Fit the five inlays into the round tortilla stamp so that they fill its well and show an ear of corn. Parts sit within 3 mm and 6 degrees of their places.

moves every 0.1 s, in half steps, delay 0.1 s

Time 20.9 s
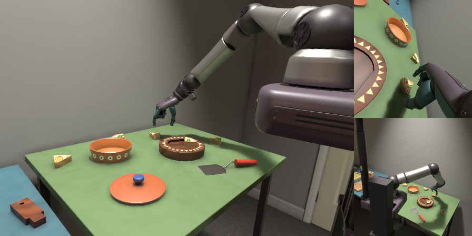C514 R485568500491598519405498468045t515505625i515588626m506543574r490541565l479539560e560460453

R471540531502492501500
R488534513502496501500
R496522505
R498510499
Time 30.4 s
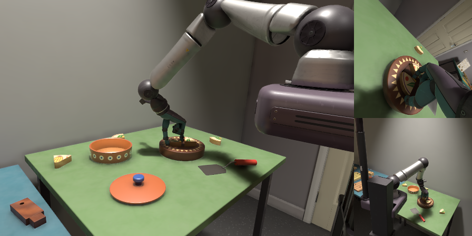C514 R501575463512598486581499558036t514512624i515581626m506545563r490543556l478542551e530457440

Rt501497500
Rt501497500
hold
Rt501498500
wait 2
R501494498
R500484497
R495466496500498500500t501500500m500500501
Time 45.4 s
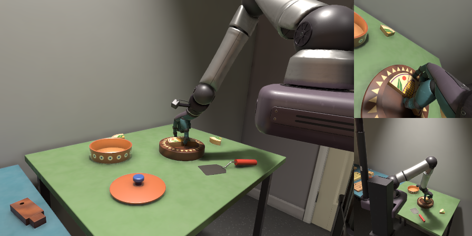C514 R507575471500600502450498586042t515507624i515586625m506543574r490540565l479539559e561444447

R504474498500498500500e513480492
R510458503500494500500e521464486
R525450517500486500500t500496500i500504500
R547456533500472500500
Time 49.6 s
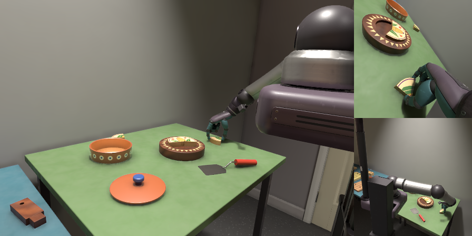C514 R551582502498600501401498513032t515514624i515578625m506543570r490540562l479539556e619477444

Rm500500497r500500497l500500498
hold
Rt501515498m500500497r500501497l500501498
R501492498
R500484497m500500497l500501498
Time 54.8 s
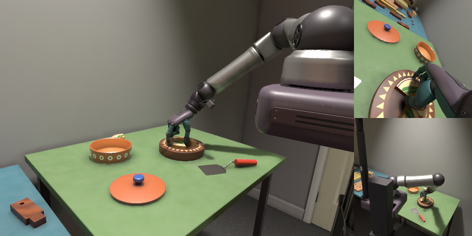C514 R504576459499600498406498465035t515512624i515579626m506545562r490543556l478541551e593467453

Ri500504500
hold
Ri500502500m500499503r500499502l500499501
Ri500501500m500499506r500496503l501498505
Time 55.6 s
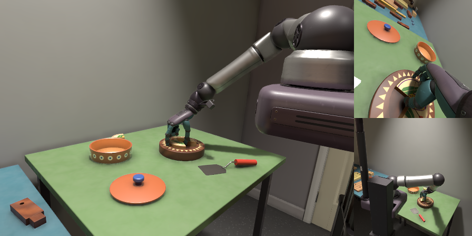C514 R504576459499600498406498465040t515509624i515584626m506544570r490541561l478540555e593467453

Rm500500503r500499504l501500504
Rr500500502
R501494498r500500501
R501488498
R498474499502500501500
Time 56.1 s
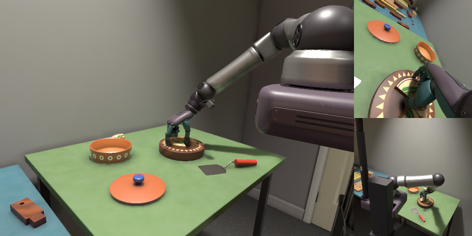C514 R504576459499600498406498465039t515510624i515584626m506544574r490540566l479539560e593467453

R492456501
R471450508503500502500t500493500i500507500
R447454517506502502500
R414468528508502503500
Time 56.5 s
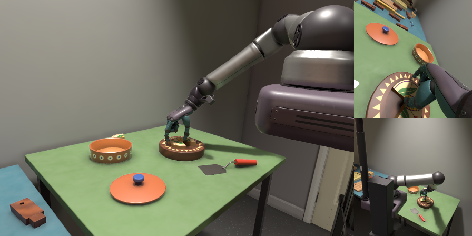C514 R502570459498600499407498465041t514509624i515586626m506544574r490540566l479539560e593463452

R385480539510504503500
R368490545512504504500
R360496549514504505500
R357498550515504506500
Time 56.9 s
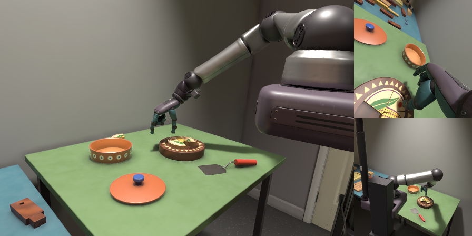C514 R486566465497600504406498466050t515503624i515591626m506544574r490540566l479539560e580462454

R354498550515504506500
R354498550515504506500
R357502550515504506500
R369510547514504505500
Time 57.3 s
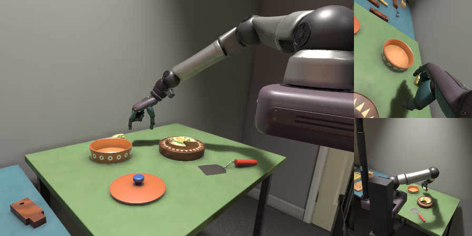C514 R462566474494599511405498468050t515503624i515591626m506544574r490540566l479539560e560468454

R388522538512502504500
R418532528510502503500
R448542519
R474538511
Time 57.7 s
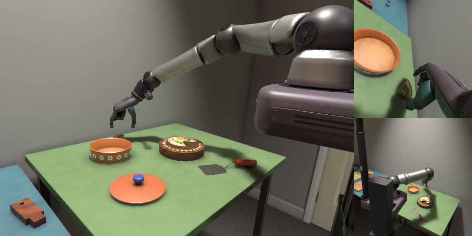C514 R442569481492598517405498469050t515503624i515591626m506544574r490540566l479539560e543477450

R490528503
R497516500
hold
hold
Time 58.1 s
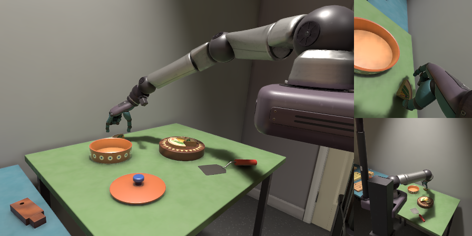C514 R439574483492598519405498469050t515503624i515591626m506544574r490540566l479539560e538483449

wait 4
R503498500
hold
hold
R503500500
R502504497
R502514497
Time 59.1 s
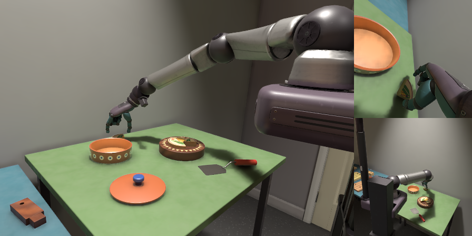C514 R439575483492598519405498469050t515503624i515591626m506544574r490540566l479539560e538484449

R502524497t500503500i500497500
R502530497t501505500i501497500
R502532497
R501524498t500504500i500497500
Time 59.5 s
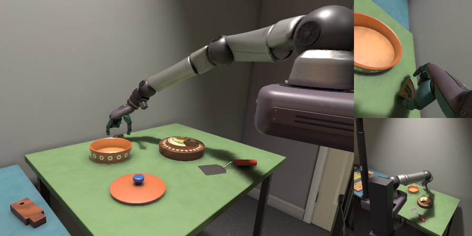C514 R439578483492598519405498469046t515505624i515589626m506544574r490540566l479539560e538486448

R501516498i500498500
Rt500507500i500493500m500500499r500500499l500500499
Rt500502500i500499500m500500501r499500500l500499500
Rt500507500i500494500m500500499r500500499l500500499
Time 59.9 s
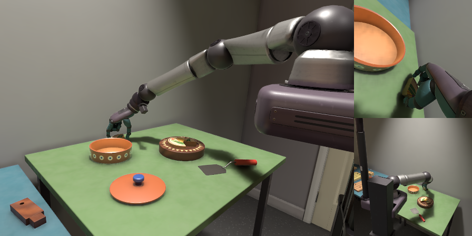C514 R439582483492598519405498469040t515509624i515585626m506544574r490540566l479539560e537489448

Rt500503500m500500501r500500501l500500501
Rt500503500
Rt500501500i500498500
Rt501507499i501493499m500500498r500500498l500500498
Rt501513499i501487499m500500497r500500497l501500497
Rt501514498i501486498m500500497
Rt501516498i501485498m500500497r500500497l501501497
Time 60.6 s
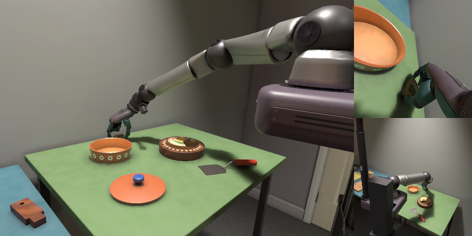C514 R439582483492598519405498469033t515514624i515581625m506544573r490540564l478539558e537489448

Ri501485498m500500497r500500497
Rm500500497l501500498
Rm500500497r500500497l500500498
hold
Rm500500497r500501497l500500498
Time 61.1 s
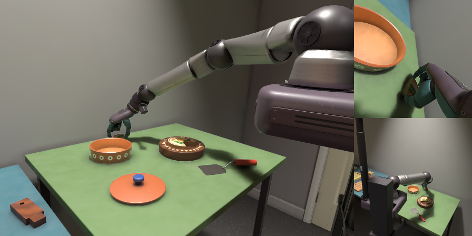C514 R439582483492598519405498469033t515514624i515580625m506544568r490540560l479540554e537489448

hold
R501492498m500500497r500501498l500501498
R501484498
R504460498500504500500
R508438496500510500500m500501499r499501499l500501499
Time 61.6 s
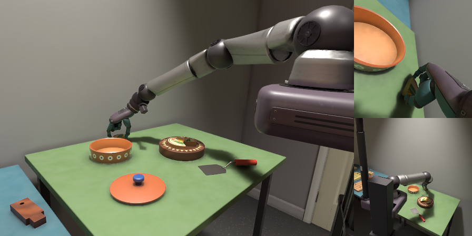C514 R439581483492598519405498469033t515514624i515580625m506544564r490541557l478541552e537488448

R520420493500524500500
R534416488500542500500
R552436481498562499500t500515498r500502499
R567458478497580498500
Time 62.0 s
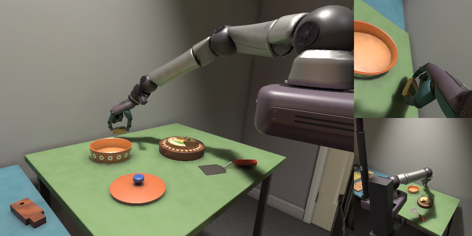C514 R441570482494598520402498480033t515514624i515580625m506545563r490542556l478541551e540474449

R575482477497590498500
R580490480498596499500
R582494484500598497500
R582492487501600498500
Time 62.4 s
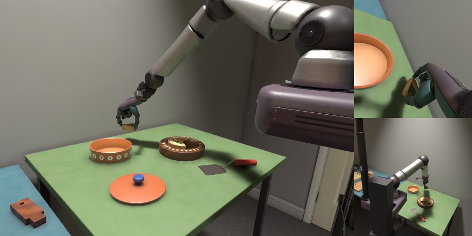C514 R453566478505598518403500526033t515514624i515580625m506545563r490543556l478542551e529448436

R581490489501602498500
R580490488501602498500
R579492485501602498500
R579494482501600498500
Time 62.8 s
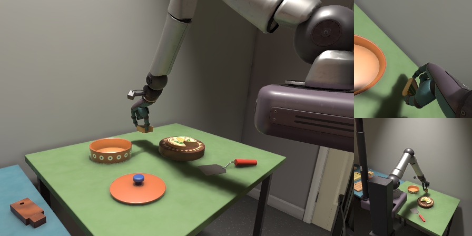C514 R467566476514598512432501574033t515514624i515580625m506545563r490543556l478542551e506442407

R577494481500600500500
R576496480502600501500
R579498479500600500500
R580500480501600498500
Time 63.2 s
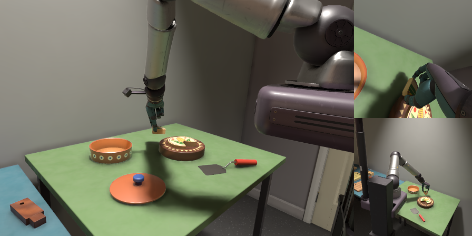C514 R480565473517598502482501598033t514514624i515580625m506545563r490543556l478542551e491456379

R583502480498600499500
R584504478498600499500
R587504478498600499500
R587502478498600499500
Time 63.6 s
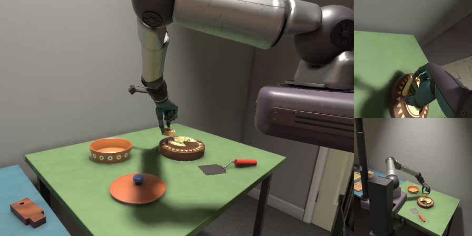C514 R493564470515599493537501593033t514514624i515580625m506545563r490543556l478542551e487471369

R589502479497600500500
R586502480499598502500e501524551
R583502480499594502500e503518555
R577502481500586500500e505516556
